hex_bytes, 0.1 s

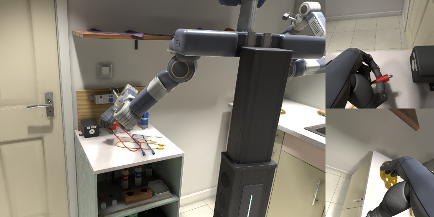R 647 101 1417, 0 100 0, -23 0 97, 96, tips 15 -12 123, 21 106 124, 4 106 125, -13 107 122, -28 104 102. L -281 546 1321, -21 90 39, 65 -17 74, 1, tips 17 -35 106, 19 -57 108, 7 -45 63, -10 -42 57, -22 -42 51. Base. Camera 640, 2 31 95, 100 -6 0

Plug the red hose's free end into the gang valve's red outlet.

7FC8018028008008000008008008008008008008008008008008008008008008007F591476E75680B866FFF80C7F37F480E8107F2800800800800800800800800800800800800
